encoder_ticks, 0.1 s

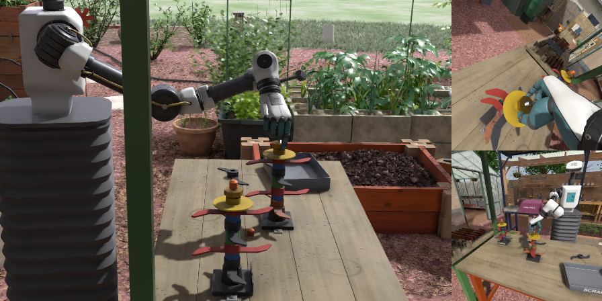R joints 56 3 54 -36 -101 72, 610 -361 236, 0 0 -100, 11 -99 0, 20, tips 16 23 124, 15 73 125, 7 43 71, -10 40 63, -21 39 57. Torso joints 448. Base. Camera 190 -2082 788, 15 94 -31, 99 -15 1
2686,2079,2664,1637,894,2862,20,16,23,124,15,73,125,7,43,71,-10,40,63,-21,39,57,448,0,0,2048

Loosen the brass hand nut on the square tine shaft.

2601,2109,2852,1751,963,2576,5,16,33,122,17,60,122,7,43,68,-10,40,60,-20,40,54,448,0,0,2048
